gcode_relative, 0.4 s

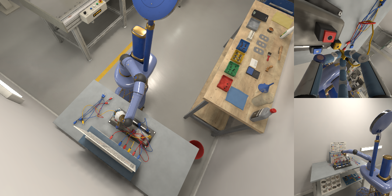R 486 197 136, -14 -65 -74, -10 -74 67, 12, tips 0 -14 147, 12 6 148, -13 7 149. Base. Camera 665 532 1315, -35 -15 -92, -54 84 7

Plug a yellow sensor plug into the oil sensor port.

G91 G1 X1.2 Y-1.5 Z-5.3 A0.3 B-0.4 C0.0 S0.0
